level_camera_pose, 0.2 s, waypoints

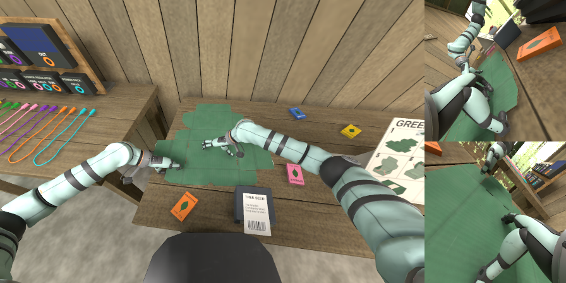R 26 560 365, -1 100 1, -96 -2 29, 81, tips 13 -32 88, 18 109 90, 3 112 90. L -167 546 261, 21 98 4, -97 22 -14, 31, tips 13 -9 92, 13 -67 91, 5 -37 62. Base. Head 0 44. Camera 558, 0 79 61, 100 0 0
R507640341499600501404498529081t500500500i500500500m500500500 L458636315521598504403522486031t500500500i500500500m500500500 B500500500 E500500

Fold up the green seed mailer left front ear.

R507643341502600499404502529081t500502502i500500499m500488507 L460632315534594505407534487028t500497499
